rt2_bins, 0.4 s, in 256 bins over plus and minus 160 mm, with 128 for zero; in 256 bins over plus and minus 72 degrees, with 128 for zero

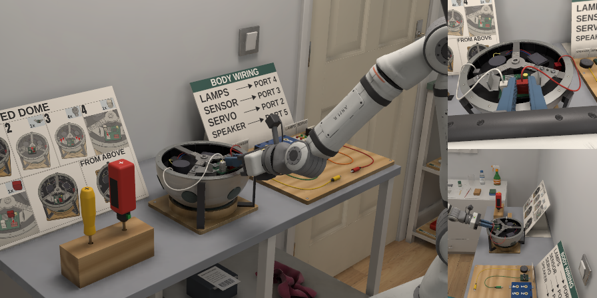R 525 264 157, 93 19 -32, 20 -98 0, 17. Base. Camera -699 1090 795, 77 -50 -38, -53 -84 3

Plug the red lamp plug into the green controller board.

0 128 127 133 128 128 128 255 128 128 128
